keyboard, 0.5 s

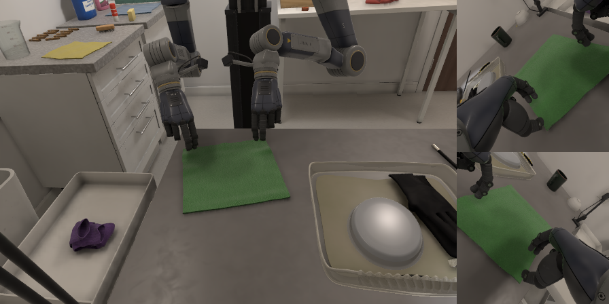R -142 450 666, 0 100 0, 33 0 -94, 40, tips 15 19 124, 24 74 125, 6 74 125, -10 40 66, -21 39 59. L 53 450 689, 0 100 0, 11 0 99, 39, tips 15 -20 124, 24 -74 125, 6 -74 125, -10 -40 66, -21 -39 60. Base. Camera 1267, -5 60 80, 100 8 0

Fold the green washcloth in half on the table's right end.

R> a2 f41 w5 x1 L> d1 f41 w6
